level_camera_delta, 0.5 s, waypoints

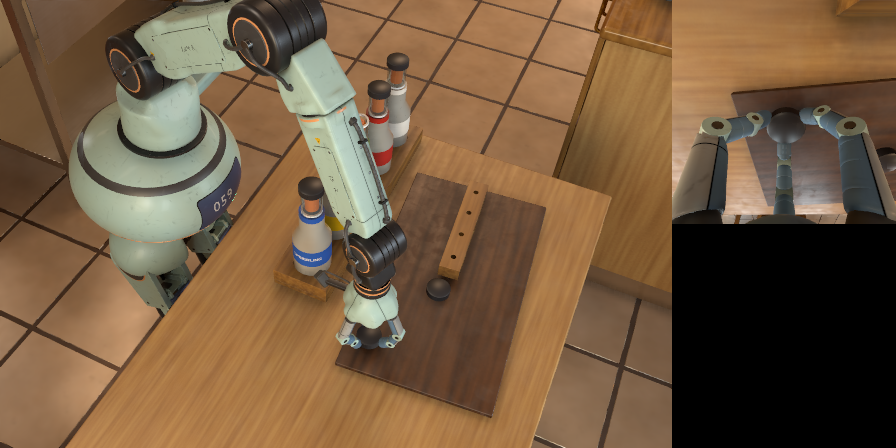R 70 1113 694, 1 100 0, 83 0 56, 37, tips 0 -24 145, 25 14 146, -24 14 146. Base. Camera 1145, 1 76 65, 100 -1 0

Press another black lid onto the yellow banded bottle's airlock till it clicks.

R481328603500500500485t500527485i462480474m535479474 B500500500
